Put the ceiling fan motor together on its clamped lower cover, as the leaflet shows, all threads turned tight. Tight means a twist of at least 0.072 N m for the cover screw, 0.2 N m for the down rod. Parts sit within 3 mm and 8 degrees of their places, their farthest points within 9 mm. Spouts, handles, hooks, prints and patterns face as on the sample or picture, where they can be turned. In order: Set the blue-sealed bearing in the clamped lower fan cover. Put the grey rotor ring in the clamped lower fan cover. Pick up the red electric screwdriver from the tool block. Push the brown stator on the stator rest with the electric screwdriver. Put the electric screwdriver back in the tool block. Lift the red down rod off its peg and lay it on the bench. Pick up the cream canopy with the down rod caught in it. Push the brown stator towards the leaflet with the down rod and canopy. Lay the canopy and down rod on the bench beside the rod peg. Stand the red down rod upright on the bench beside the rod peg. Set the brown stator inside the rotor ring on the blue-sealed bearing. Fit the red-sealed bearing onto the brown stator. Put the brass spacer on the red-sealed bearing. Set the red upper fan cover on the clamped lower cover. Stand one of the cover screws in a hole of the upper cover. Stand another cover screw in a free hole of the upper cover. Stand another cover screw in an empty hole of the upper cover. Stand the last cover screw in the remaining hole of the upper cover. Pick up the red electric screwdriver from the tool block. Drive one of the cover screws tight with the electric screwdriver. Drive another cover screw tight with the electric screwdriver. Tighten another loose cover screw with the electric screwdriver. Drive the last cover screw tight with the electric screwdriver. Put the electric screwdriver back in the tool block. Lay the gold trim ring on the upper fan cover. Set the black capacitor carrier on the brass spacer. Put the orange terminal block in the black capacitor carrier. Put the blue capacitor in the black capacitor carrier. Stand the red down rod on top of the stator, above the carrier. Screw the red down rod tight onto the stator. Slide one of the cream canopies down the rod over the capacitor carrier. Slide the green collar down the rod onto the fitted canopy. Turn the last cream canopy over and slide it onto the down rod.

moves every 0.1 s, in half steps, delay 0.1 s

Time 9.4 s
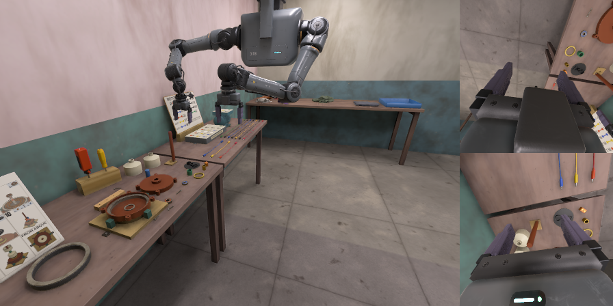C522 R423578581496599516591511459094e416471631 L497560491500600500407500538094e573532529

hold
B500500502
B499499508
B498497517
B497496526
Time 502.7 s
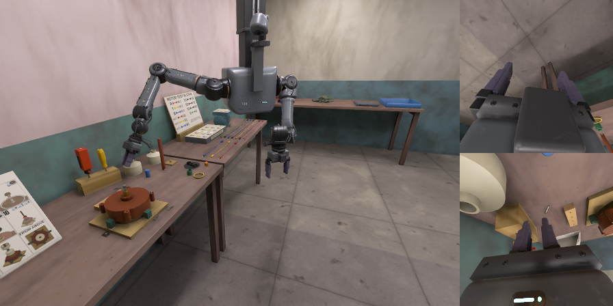C522 R357621503466587463570497429024e393508582 L555628489500600500407500463094e586603568

R483534436514528481500
R467532439514528481500
R455530444516528484500
R453530451515528486500
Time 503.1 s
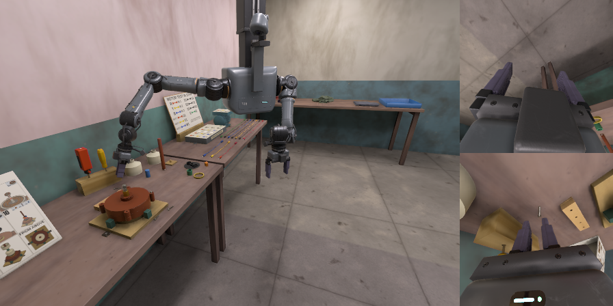C522 R350628489473594480553497415024e391520561 L555628489500600500407500463094e586603568

R467530466512522489500
R480528483508512494500
R489520496504506499500
R494510500
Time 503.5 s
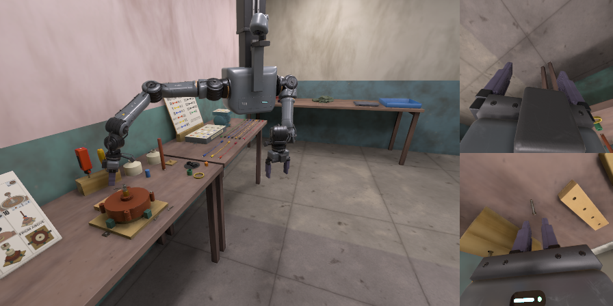C522 R345634484477597489542500409024e393529548 L555628489500600500407500463094e586603568

hold
R498500499500500500500
hold
hold
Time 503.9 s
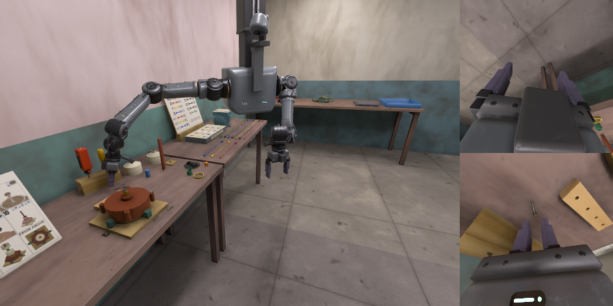C522 R345634484477597489542500409024e393529548 L555628489500600500407500463094e586603568

R500506500500498500500
R498514499500496500500
R499522497500496500500
R501526498500496500500
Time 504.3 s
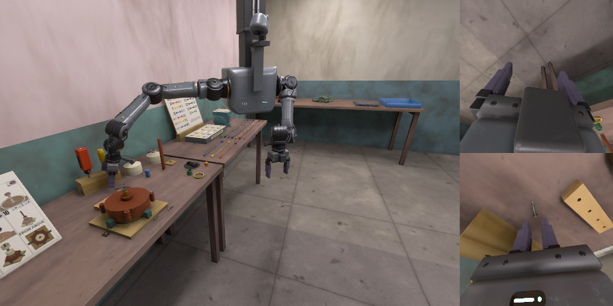C522 R344637484477597489544500410024e394531547 L555628489500600500407500463094e586603568

R500524500
R499518502
R500510500
hold
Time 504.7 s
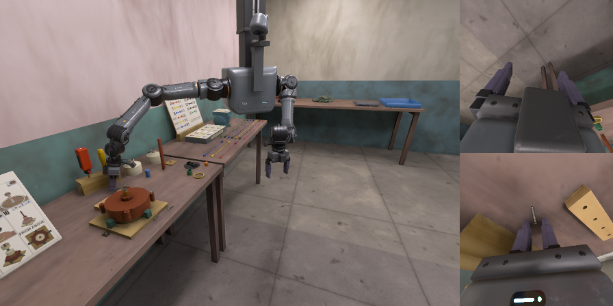C522 R345641484477597489545500411024e394532545 L555628489500600500407500463094e586603568

hold
R500500500500500500476
hold
hold
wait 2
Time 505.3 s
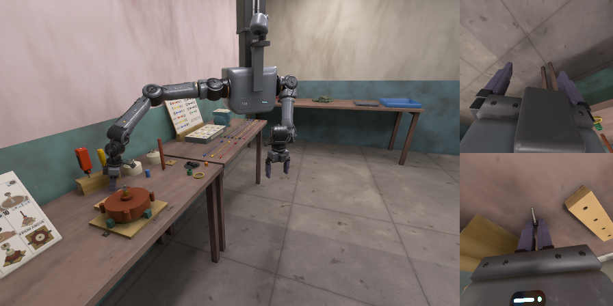C522 R345641484477597489545500411008e394532545 L555628489500600500407500463094e586603568

hold
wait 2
R500470500
R501440496
R510434482
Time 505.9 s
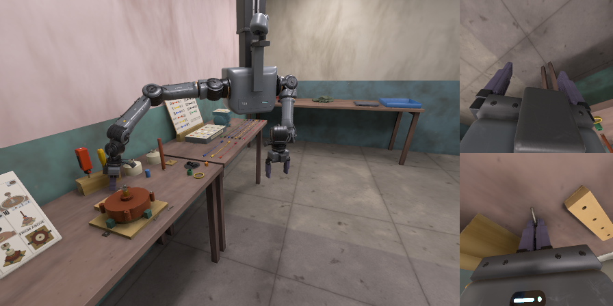C522 R345637484477597488545500411008e393529548 L555628489500600500407500463094e586603568

R524444464
R541468444
R547494437502494501500
R532504458509462505500
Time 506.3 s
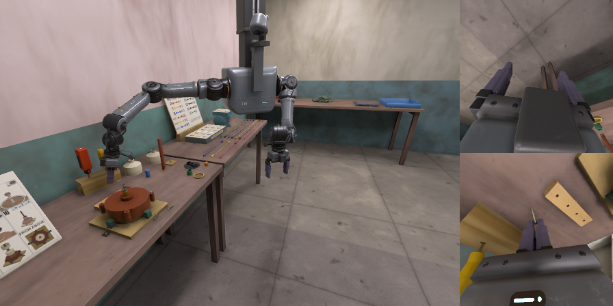C522 R351627475477597488546500411008e395531544 L555628489500600500407500463094e586603568

R511502487516426509500
R498500499522410511500
R497500501522408511500
R501500498522408511500
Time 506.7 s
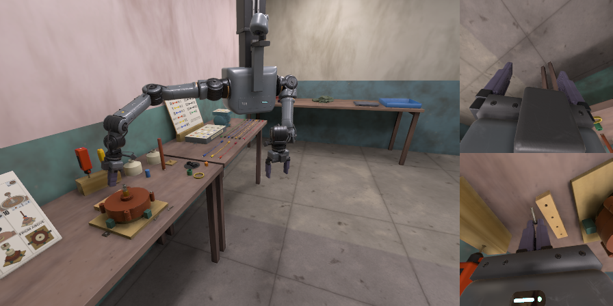C522 R353627471477597488585514449008e395531543 L555628489500600500407500463094e586603568

R503500499522408511500
R500500500524408512500
R499500502524408512500
R500502500522408511500
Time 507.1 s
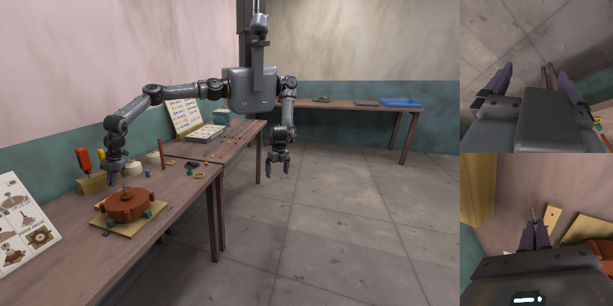C522 R354627471477597489595525518008e395532542 L555628489500600500407500463094e586603568

R500500500522408511500
R500500500522406511500
R500500500522408511500
R500500500522408511500
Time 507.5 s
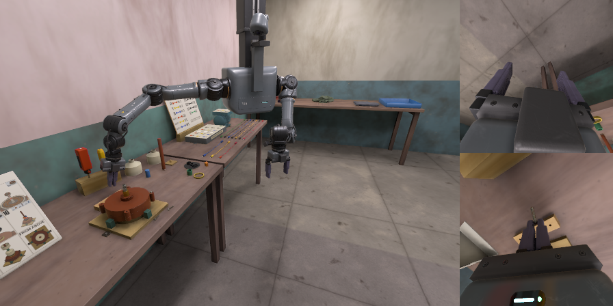C522 R354627471477597489557523579008e395531542 L555628489500600500407500463094e586603568

R504500499520414510500
R527508500514444502500
R549516505509474490500
R548518526509486480500
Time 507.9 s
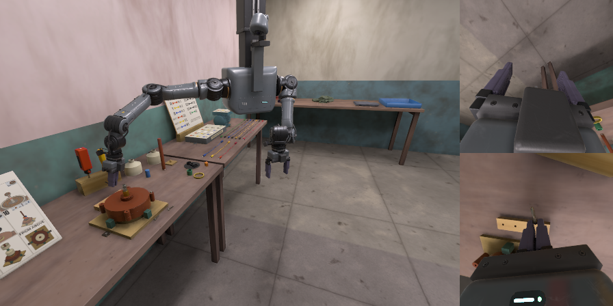C522 R358628472480597489509513599008e395531543 L555628489500600500407500463094e586603568

R535518549511486472500
R524516562512484470500
R521514565510484470500
R522514564508484467500
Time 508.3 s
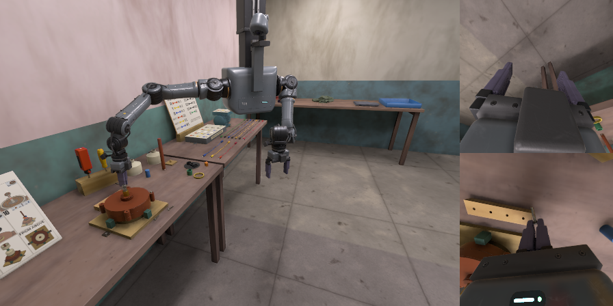C522 R365632482500600495499505600008e394529546 L555628489500600500407500463094e585603568

R522514562508484469500
R518520554507484473500
R516528543505488478500
R509532524504494489500
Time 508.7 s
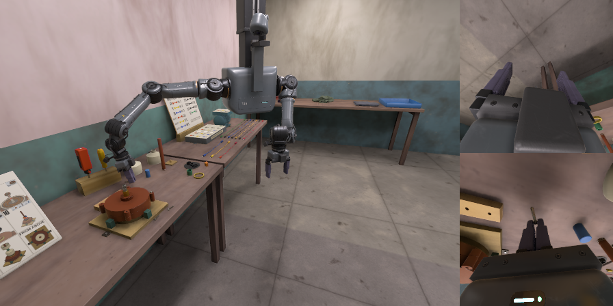C522 R370636495522597502488501599008e394530545 L555628489500600500407500463094e585603568

R503526509
R500514500
R498504499500500500500
hold
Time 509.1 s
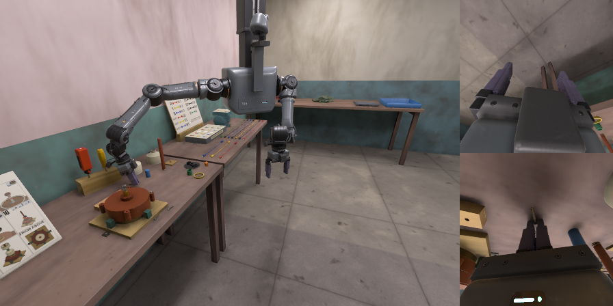C522 R371641497526597504486500599008e395532544 L555628489500600500407500463094e586603568

hold
R500500500500500500516
hold
hold
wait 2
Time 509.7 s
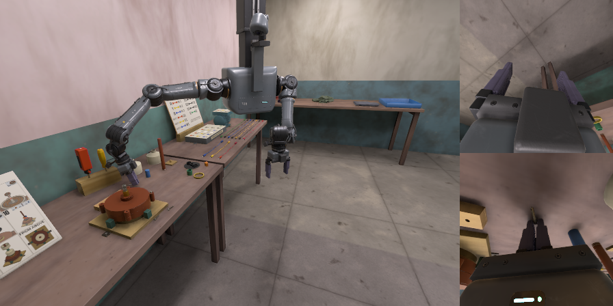C522 R370641497526597504486500599019e395532544 L555628489500600500407500463094e586603568

hold
R500498500
R500488500499500502500
R500480500499500508500
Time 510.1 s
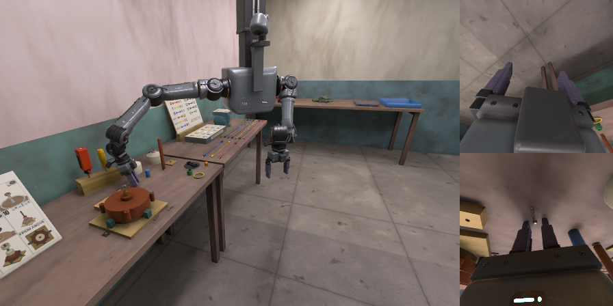C522 R370640497525597503486500599024e394531545 L555628489500600500407500463094e586603568

R496484501498500520500
R494492500497500530500
R494494498495500534500
R494492498495500536500
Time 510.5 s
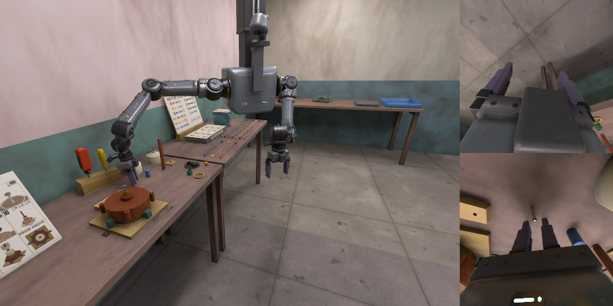C522 R369637497505600501486499599024e393524551 L555628489500600500407500463094e586603568

R492492498495500536500
R494492498495500536500
R494492498495500536500
R494490500495500534500
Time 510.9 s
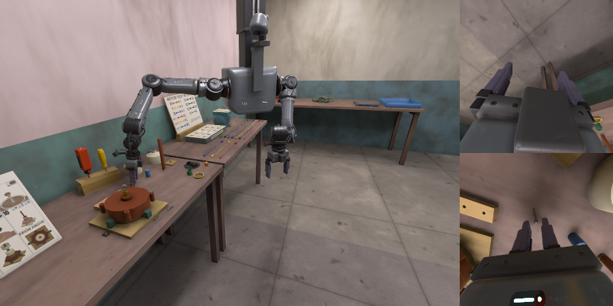C522 R368635496477597497487500599024e392520554 L555628489500600500407500463094e586603568

R494490500495500534500
R494490500495500536500
R494490500495500536500
R494488498495500536500
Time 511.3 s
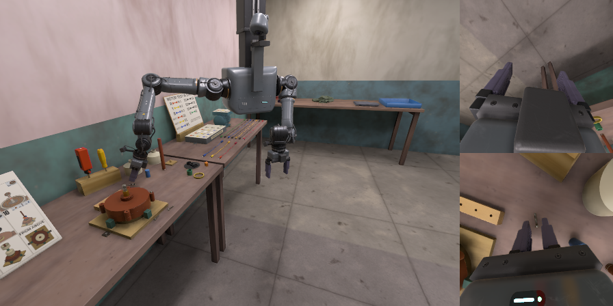C522 R367633496452588494487500599024e392520553 L555628489500600500407500463094e586603568

R496488499495500536500
R496492499495500534500
R498500499496500526500
R500506500497500516500
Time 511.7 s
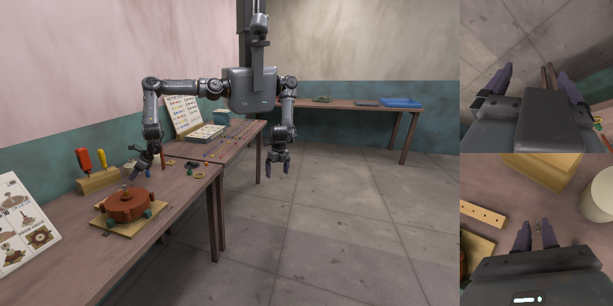C522 R366632496433573491487500599024e393524549 L555628489500600500407500463094e586603568

R500506500499500508500
R498504499
hold
hold
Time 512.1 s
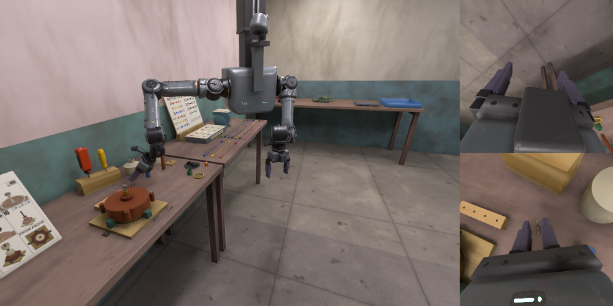C522 R366632496430571491487500599024e393526548 L555628489500600500407500463094e586603568

hold
R500506500500498500500
R500510500
R500514500499498502500
R500518500
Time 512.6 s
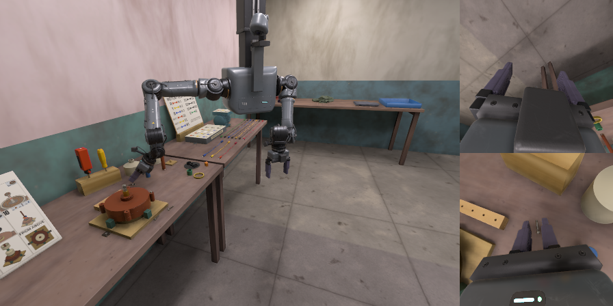C522 R366634496430570490485500599024e394527547 L555628489500600500407500463094e586603568

R500522500500498500500
R500520500
R499516502
R500512500
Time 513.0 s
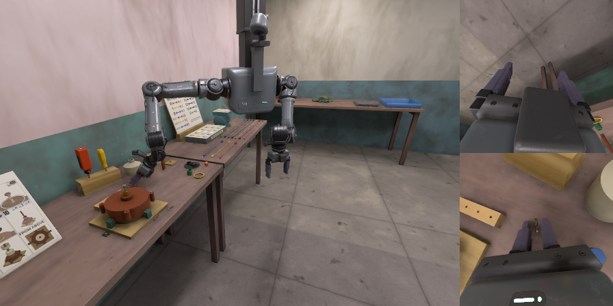C522 R366639496430570489485500599024e394529546 L555628489500600500407500463094e586603568

hold
R500502500
R500500500500500500476
hold
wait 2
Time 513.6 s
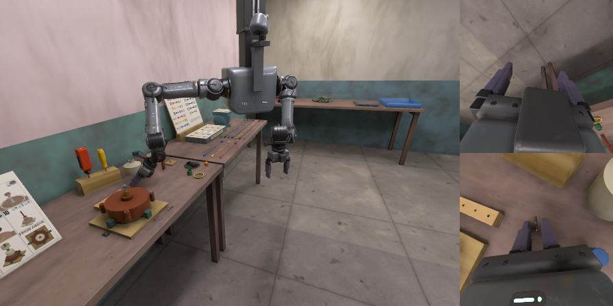C522 R366639496430570489485500599024e394530546 L555628489500600500407500463094e586603568

hold
hold
hold
hold
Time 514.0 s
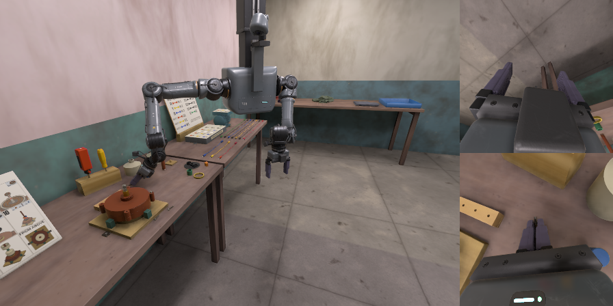C522 R366639496430570489485500599008e394530546 L555628489500600500407500463094e586603568

R501486498
R501472496499500497500
R502472486492504487500
R507480479484506476500
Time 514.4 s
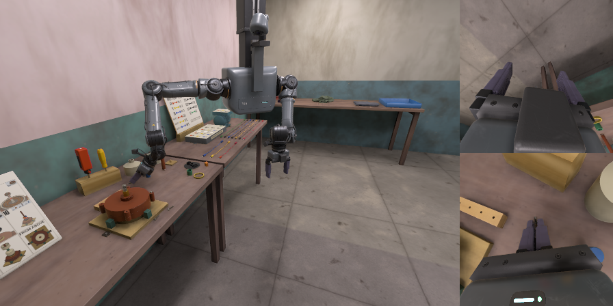C522 R366635495433573488486503599008e393526548 L555628489500600500407500463094e586603568

R509482471482506471500
R510480470481508469500
R510480468481508469500e495476530
R510480470483508469500
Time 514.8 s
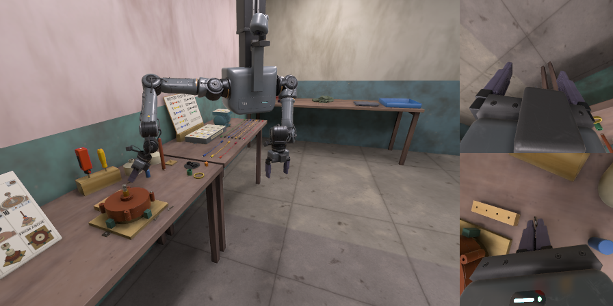C522 R368631488450584480494520598008e392519554 L555628489500600500407500463094e586603568

R512482470485510468500
R512480470487510469500
R512478468487510469500
R510480470487510469500
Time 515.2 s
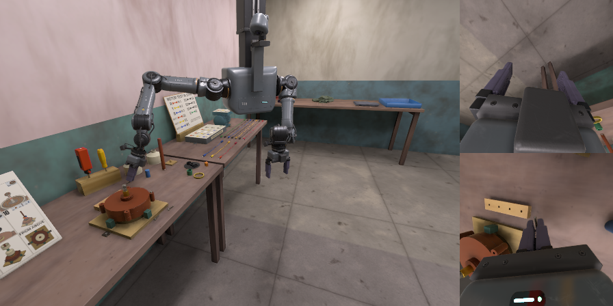C522 R371627481469591474508530595008e392516558 L555628489500600500407500463094e586603568

R512480470489510467500
R511478472491510468500
R512478470491510468500
R512478470492512466500
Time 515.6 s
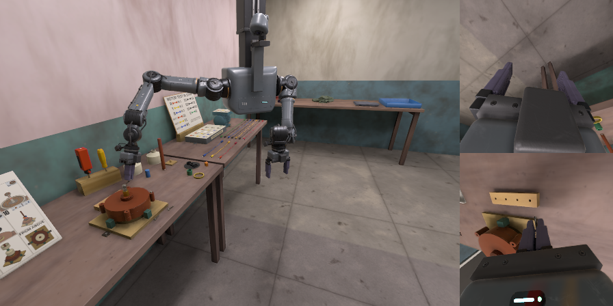C522 R373622475490594468523533591008e392516560 L555628489500600500407500463094e586603568

R512478470492512466500
R512478470494510467500
R512478470496510467500
R512476470498510466500
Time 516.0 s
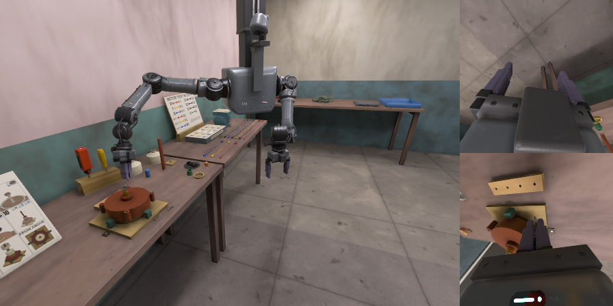C522 R376617468511592463539530587008e392519558 L555628489500600500407500463094e586603568

R511476472498510466500
R511476472500510466500
R512476470500510466500
R512480470503510465500
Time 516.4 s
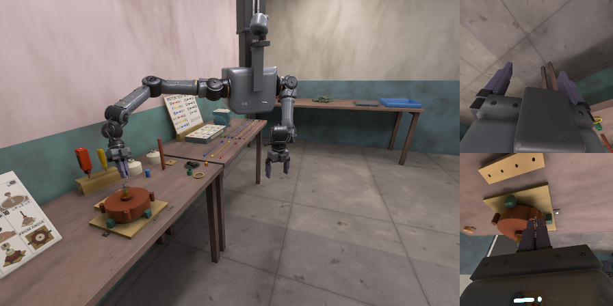C522 R378611462532587461552518583008e392523552 L555628489500600500407500463094e586603568

R509488471505508466500
R510500476504508468500
R509512486502506475500
R504518495502504486500
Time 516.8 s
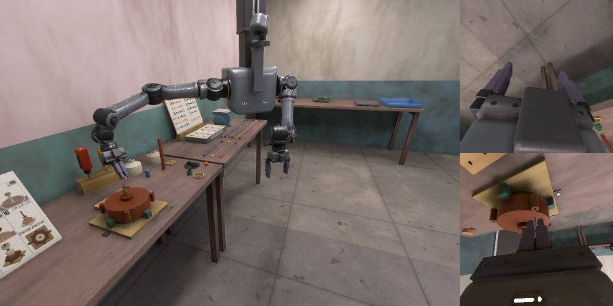C522 R380611457549578461560503580008e396533540 L555628488500600499407500463094e586603568

R500514500502502494500
R501508498501500498500
hold
hold
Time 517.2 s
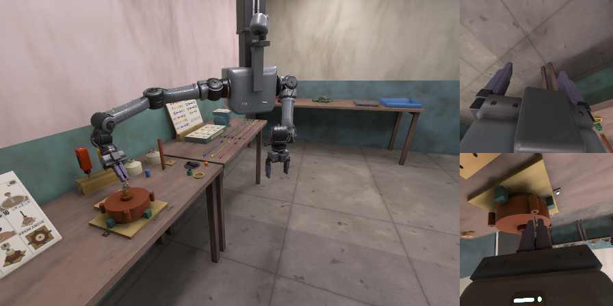C522 R380613456551576461560500580008e398536537 L555628489500600500407500463094e586603568

hold
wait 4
R499508504503500497500e514512475
R499508502504500495500e524516457
R501502496e518508470
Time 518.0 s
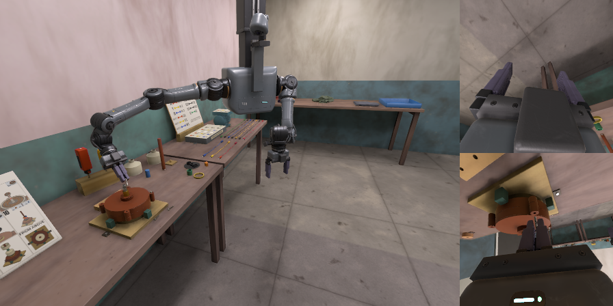C522 R380614457552576462561498580008e401538532 L555628489500600500407500463094e585603568

R501504498
R499510502
R499514502
R500512500
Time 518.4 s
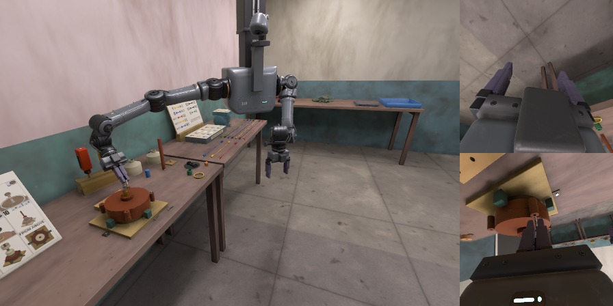C522 R380615457553576462560498580008e402539530 L555628489500600500407500463094e586602568

R501508498
hold
hold
hold
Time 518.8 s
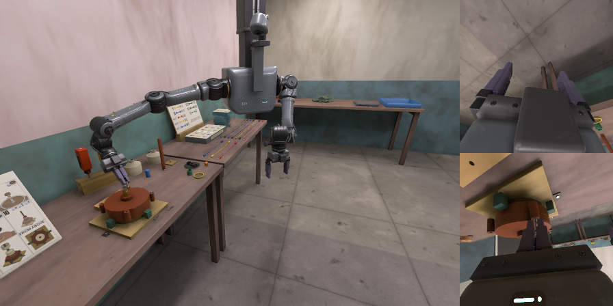C522 R380617457553576462560498580008e402539530 L555628489500600500407500463094e586602568

R499504502
R499508502
R500510500
R501510498
R500510500
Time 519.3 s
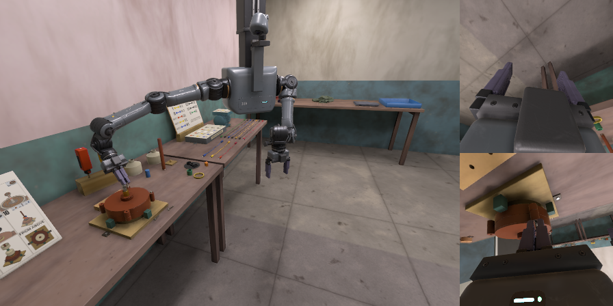C522 R380619457553576462560498580008e402541529 L555628489500600500407500463094e586602568

R500508500500500500510
R498504499500500500509
hold
hold
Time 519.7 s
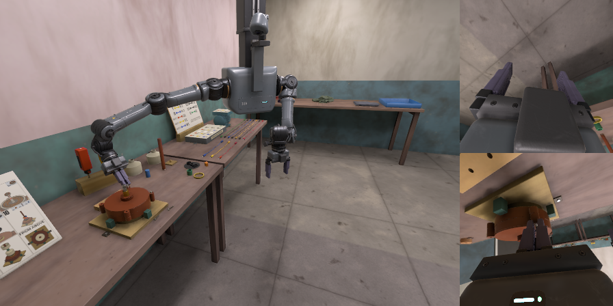C522 R380620457553576462560498580008e403541529 L555628489500600500407500463094e586602568

hold
hold
R500496500
R500480500
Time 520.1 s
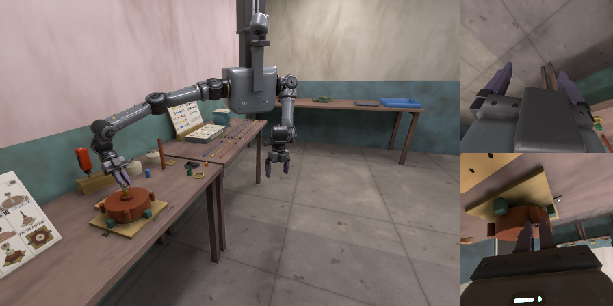C522 R380620457553576462560498580017e403541529 L555628489500600500407500463094e586602568

R504466499
R520466496503498505500e475472538
R537470491506496508500
R555476484506496513500
